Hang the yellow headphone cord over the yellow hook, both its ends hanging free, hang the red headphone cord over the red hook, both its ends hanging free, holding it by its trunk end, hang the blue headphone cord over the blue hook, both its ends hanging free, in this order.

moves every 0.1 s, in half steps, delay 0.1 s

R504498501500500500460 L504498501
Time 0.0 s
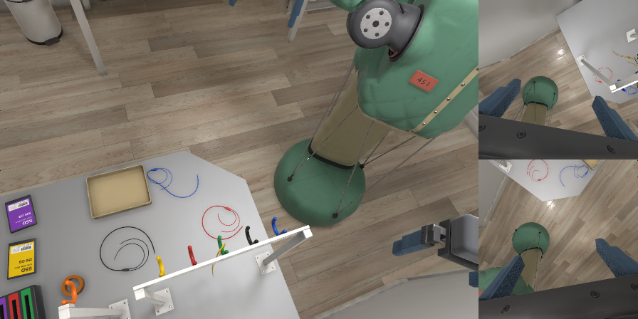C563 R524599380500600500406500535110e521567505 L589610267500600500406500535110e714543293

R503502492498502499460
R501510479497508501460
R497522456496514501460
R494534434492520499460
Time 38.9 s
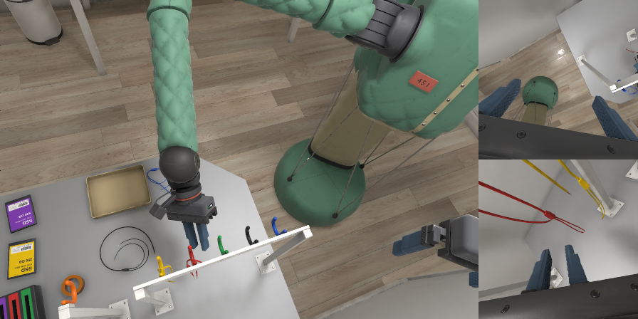C563 R500689287525567430417552520025e481615448 L589610267500600500406500535110e714543293

R476500572506486508500 L503496503
R476512566508478513500
R480524555511472517500
R482528545512468519500
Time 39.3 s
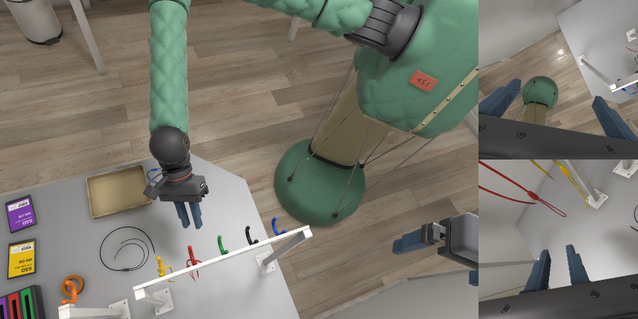C563 R495692301529573438411544510025e481622458 L589610267500600500406500535110e714543293

R483530543512468519500
R482530545512468519500
R481530546512470519500
R479528546512470519500
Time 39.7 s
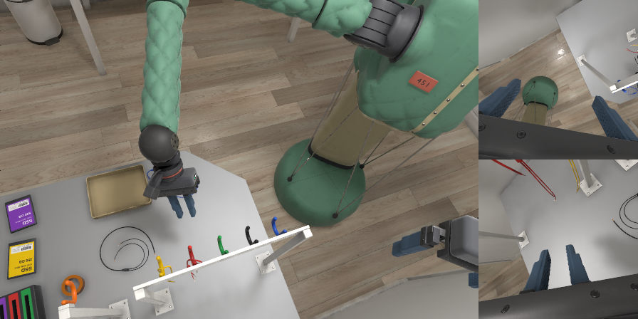C563 R490700310531582451405531492025e482624460 L589610267500600500406500535110e714543293

R480528544512468519500
R480530544512468519500
R480530544512468519500
R478528543512470519500
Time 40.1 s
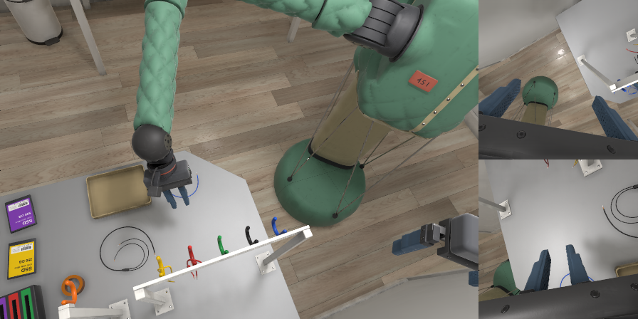C563 R485707319529589465406519471025e482624460 L589610267500600500406500535110e714543293

R478528543512470519500
R479528546512470519500
R479528546512470519500
R479528541512470519500
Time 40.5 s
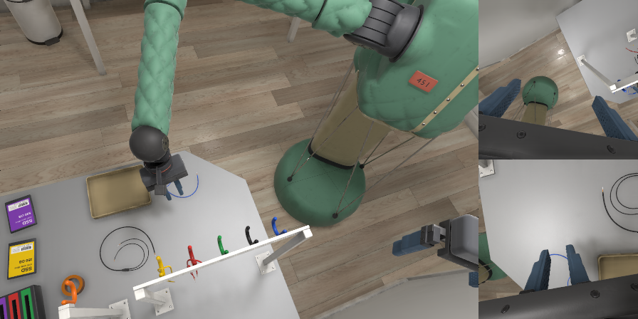C563 R480714328522595479413510452025e482625461 L589610267500600500406500535110e714543293

R480532539512468521500
R483536536512468521500
R485538535512470519500
R487542529512470519500
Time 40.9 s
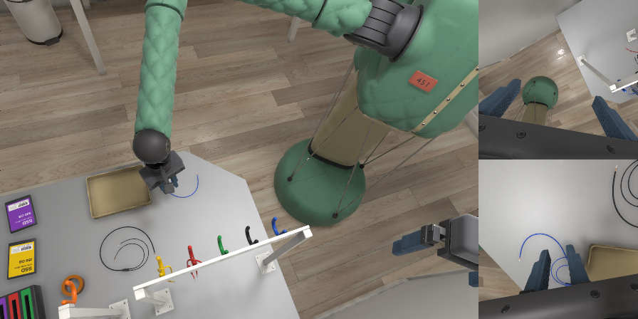C563 R476722335512599491425503434025e481624459 L589610267500600500406500535110e714543293

R488544528512470519500e495468454
R492538523509474516500e496466452
R494526517506480513500
R496512511
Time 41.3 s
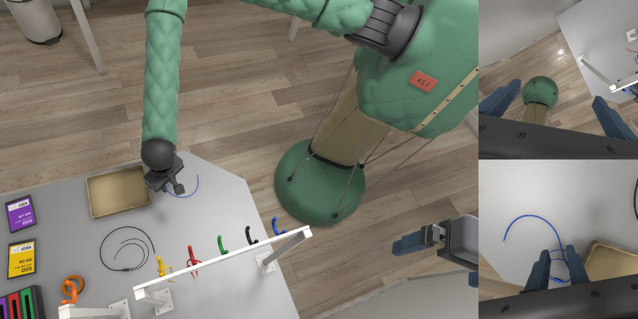C563 R473731340501600499439500421025e481620455 L589610267500600500406500535110e714543293

hold
R501496503502500501500
hold
hold
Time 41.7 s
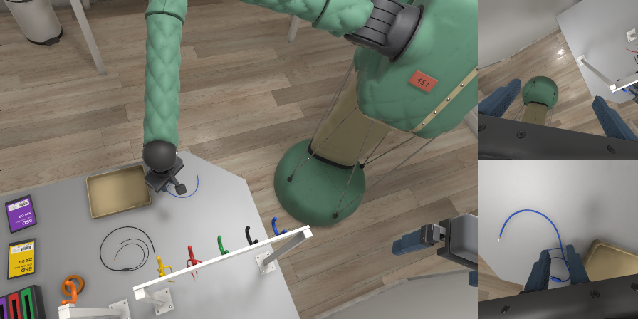C563 R473731340500600500440500420025e481620454 L589610267500600500406500535110e714543293

hold
hold
hold
R502494505
hold
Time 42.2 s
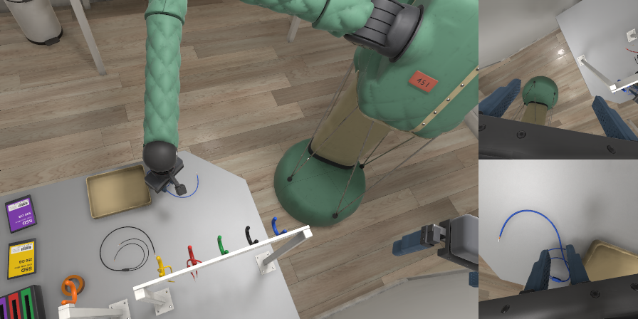C563 R473731340500600500440500420025e481620454 L589610267500600500406500535110e714543293

hold
hold
R503508499
R504522499500498500500
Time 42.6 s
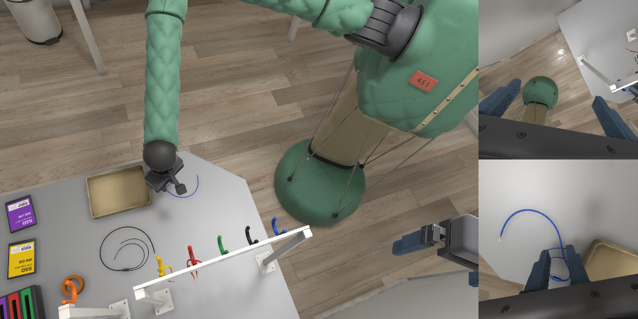C563 R473732340500600500440500420025e481620453 L589610267500600500406500535110e714543293

R507534498500496500500
R507538498500496500500e497482450
R507532498e498474446
R506524500498498499500e499476449
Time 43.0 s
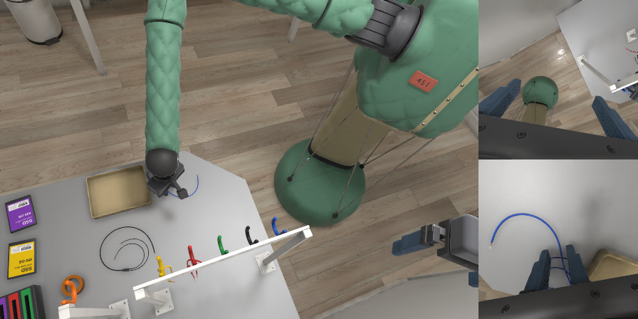C563 R474740339500600500442501419025e481617447 L589610267500600500406500535110e714544293

R504512499
R501506503499498502500
R501502503
hold
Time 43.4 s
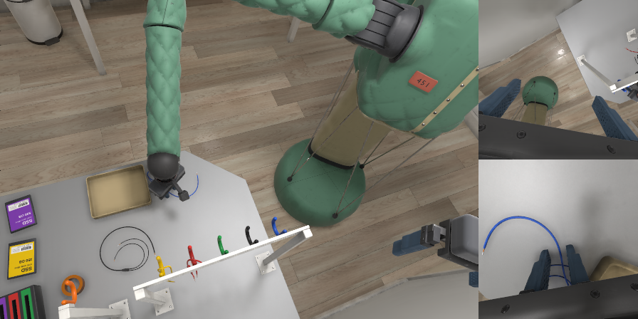C563 R474743339500600500443500418025e481615444 L589610267500600500406500535110e714543293

hold
R501498503500500500475
hold
hold
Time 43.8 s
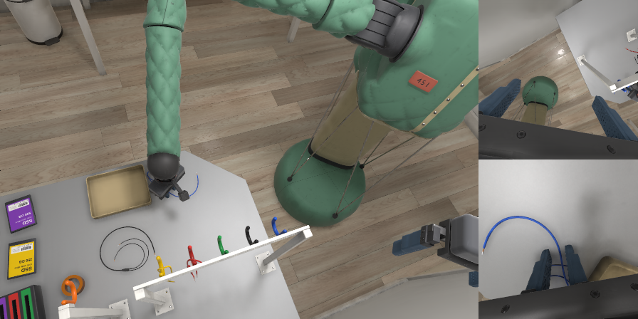C563 R474743339500600500443500418002e481615444 L589610267500600500406500535110e714544293

R502498501500500500507
hold
R502496501
hold
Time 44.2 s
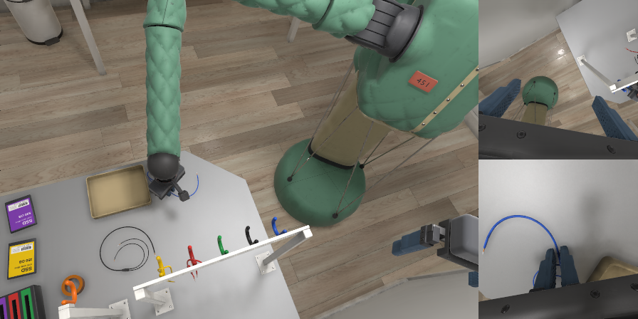C563 R474743339500600500443500418008e481615444 L589610267500600500406500535110e714544293

hold
R502496501500500500491
hold
R501498503
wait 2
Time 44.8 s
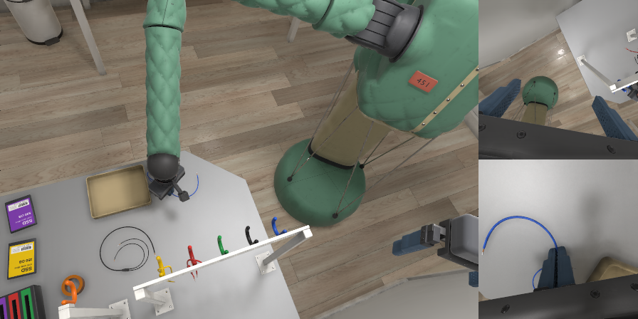C563 R474743339500600500443500418001e481615443 L589610267500600500406500535110e714544293

R505478504497496501500
R508456503497490501500
R514428503496486501500
R521408501496482501500
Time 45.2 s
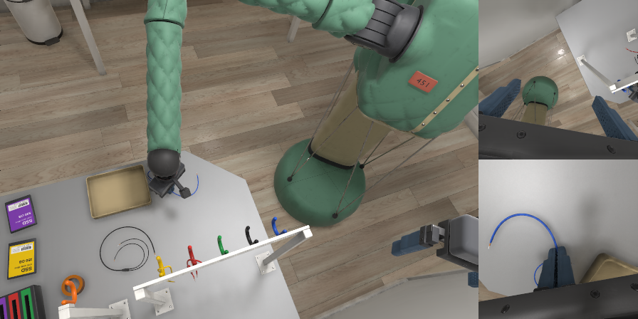C563 R475735339500600498448498415001e481616450 L589610267500600500406500535110e714543293

R527392501493478502500
R531388503493474502500
R533390501494474500500e505526544
R537392496494474500500
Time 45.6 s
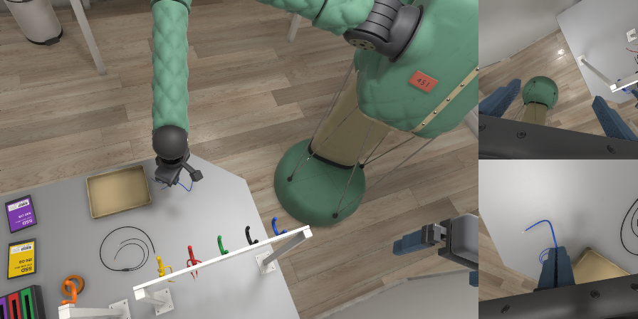C563 R481713339500600492464493407001e483623465 L589610267500600500406500535110e714544293

R546394489494474500500
R554394481493474502500
R563400474493474502500
R569408467493472502500
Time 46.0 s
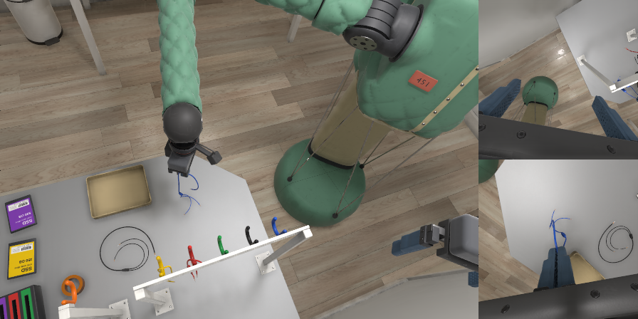C563 R492691335501599487482487402001e483622467 L589610267500600500406500535110e714544293

R572414460494474500500
R576418455492474499500
R576424455492474499500e505422444
R576422453492474499500e508426443
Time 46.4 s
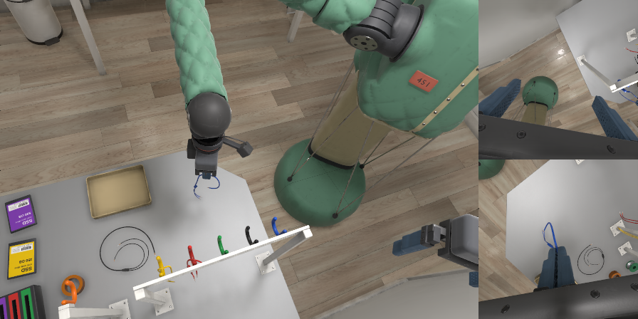C563 R507675325503598483502482402001e484606459 L589610267500600500406500535110e714544293

R576422453494474500500e510426438
R578422454493474502500e513426441
R578422454491474501500
R578420454491474501500
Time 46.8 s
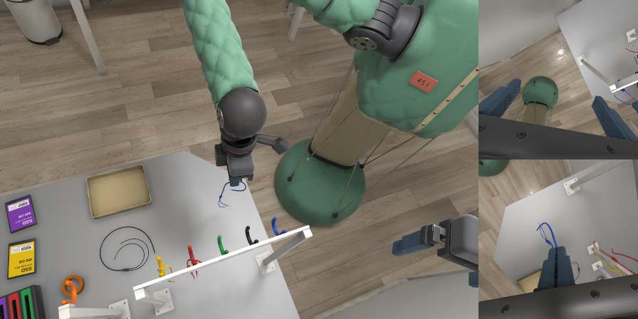C563 R523659315506597478521478405001e487591449 L589610267500600500406500535110e714544293

R571426451494478500500
R560438451494482500500
R543458456
R523476466498496499500
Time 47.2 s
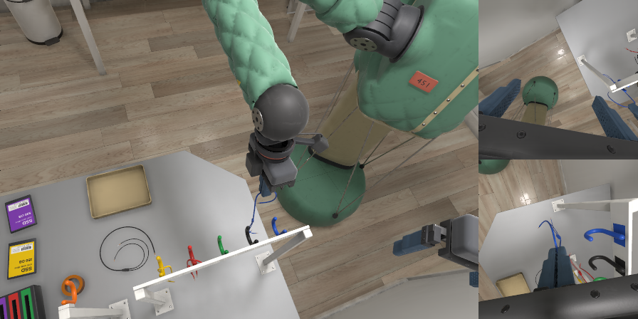C563 R535646305508597476533474409001e491578438 L589610267500600500406500535110e714544293

R509488480
hold
hold
hold
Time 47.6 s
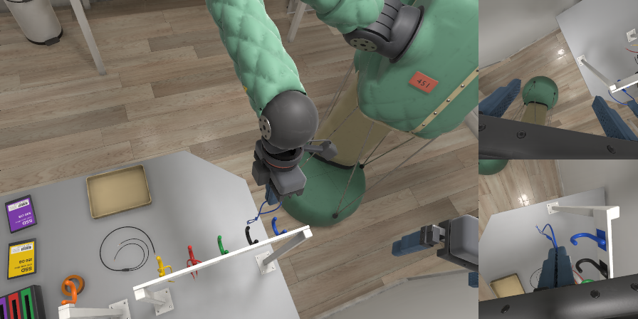C563 R536645302509596475533474409001e492577435 L589610267500600500406500535110e714544293

hold
hold
R504498501
hold
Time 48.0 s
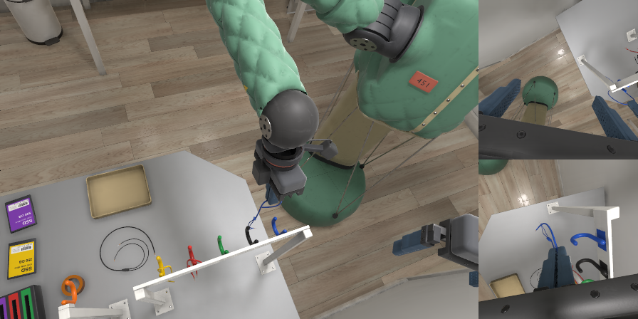C563 R536645302509597475533474409001e492577435 L589610267500600500406500535110e714544293

hold
hold
hold
R504496501
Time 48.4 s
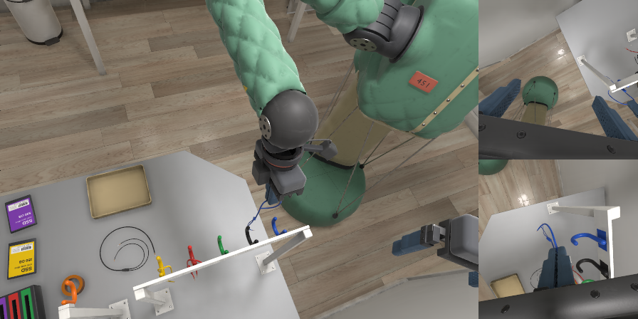C563 R536645302509597475533474409001e492577435 L589610267500600500406500535110e714544293

hold
hold
hold
hold
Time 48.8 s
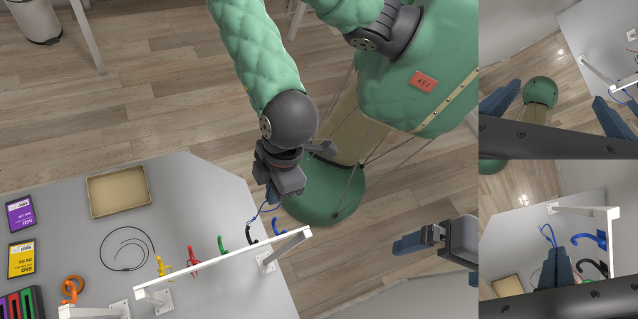C563 R536645302509597475533474409001e492577435 L589610267500600500406500535110e714544293

hold
hold
hold
hold
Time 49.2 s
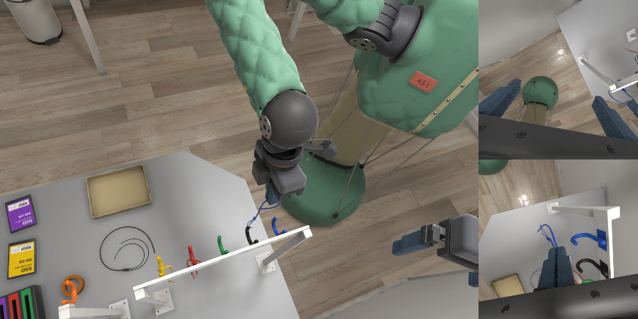C563 R536645302509597475533474409001e492577435 L589610267500600500406500535110e714544293

hold
hold
hold
hold
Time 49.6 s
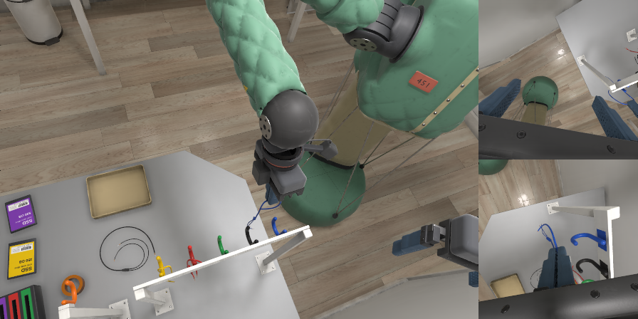C563 R536645302509597475533474409001e492577435 L589610267500600500406500535110e714544293

hold
hold
hold
hold
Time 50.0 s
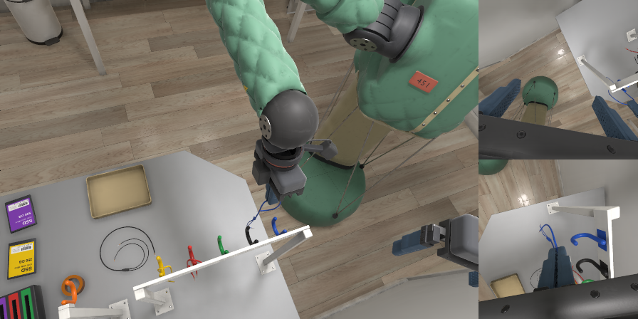C563 R536645302509597475533474409001e492577435 L589610267500600500406500535110e714544293

hold
hold
hold
hold
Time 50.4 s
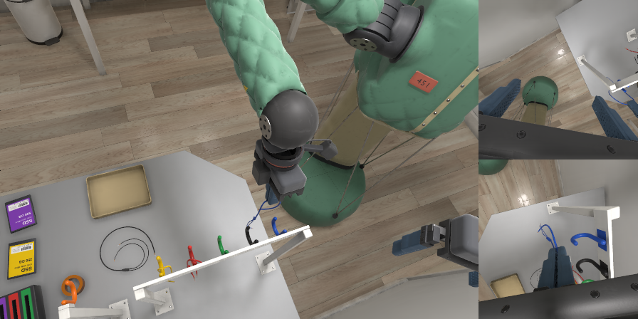C563 R536645302509597475533474409001e492577435 L589610267500600500406500535110e714544293

hold
hold
hold
hold
hold
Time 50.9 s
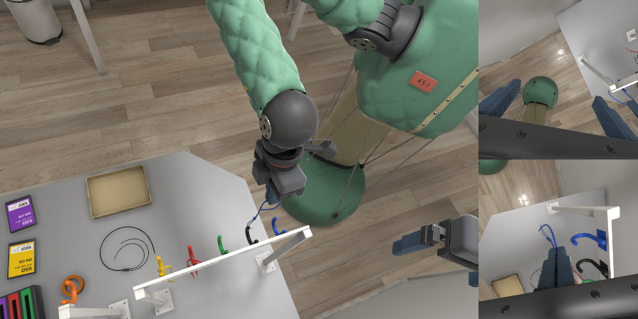C563 R536645302509597475533474409001e492577435 L589610267500600500406500535110e714544293

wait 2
R510496489
R516496472
R524496456
R530498451
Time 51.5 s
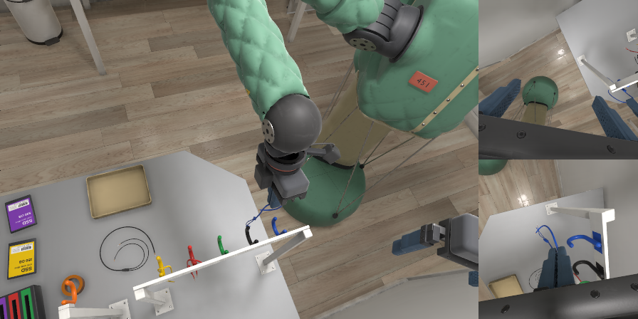C563 R538645298509597476533474409001e494573429 L589610267500600500406500535110e714544293

R536510466
R536520488
R526532499
R510538501 L502496505
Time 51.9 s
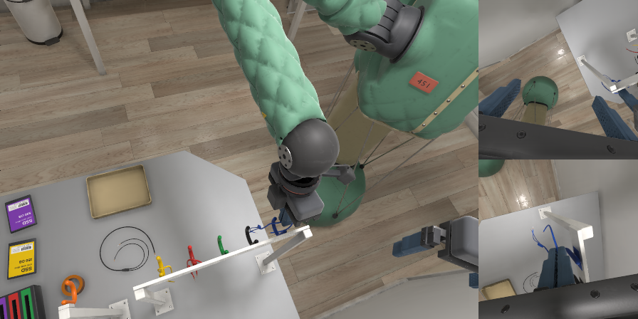C563 R545649291509597476533474409001e496570421 L589610267500600500406500535110e714544293

R502536501
R502530501500500500516
R504516499
hold
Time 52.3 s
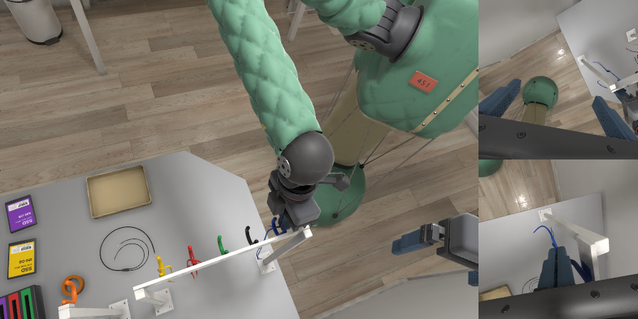C563 R545657291509597475533474409015e496572419 L589610267500600500406500535110e714544293

R504496501
hold
hold
hold
